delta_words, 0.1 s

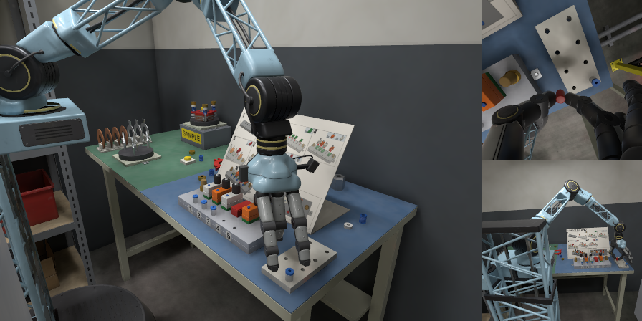R 64 359 540, 2 100 -5, 22 -5 -98, 11, tips 0 -21 175, 30 105 172, 0 14 177, -30 104 172. Base. Camera 443, 0 35 94, 100 0 0

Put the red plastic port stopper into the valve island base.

R left 48 up 8 away 43 tipleft 1 close 11t500508497i500494503m500488495r500493504 B500500500
